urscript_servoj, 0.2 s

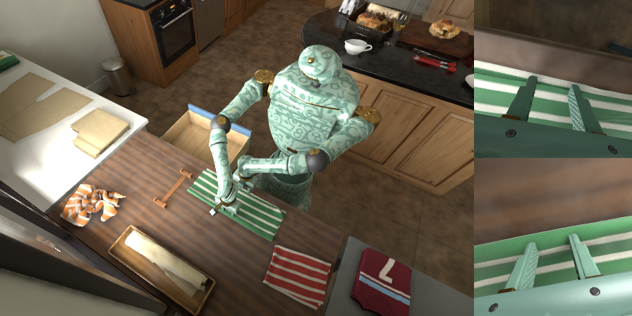R joints 93 14 -106 58 -111 85 20, 603 -120 826, 0 0 -100, -1 -100 0, 41. L joints 100 -15 -119 65 -98 76 -125, 458 -116 824, 0 0 -100, 2 100 0, 42. Torso joints 286. Base. Camera 998 137 1920, -51 -28 -81, -51 86 2
servoj([1.6251, 0.2496, -1.8467, 1.0174, -1.9315, 1.4915, 0.3444]) # right
rq_move(160) # right
servoj([1.7442, -0.2694, -2.0754, 1.1418, -1.7076, 1.3182, -2.1741]) # left
rq_move(159) # left
set_torso([0.286])
set_base([0.000, 0.000, 0.0000])

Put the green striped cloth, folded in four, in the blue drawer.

servoj([1.6260, 0.2499, -1.8465, 1.0178, -1.9318, 1.4911, 0.3440]) # right
servoj([1.7430, -0.2691, -2.0759, 1.1424, -1.7079, 1.3175, -2.1734]) # left
set_base([0.000, 0.000, -0.0003])
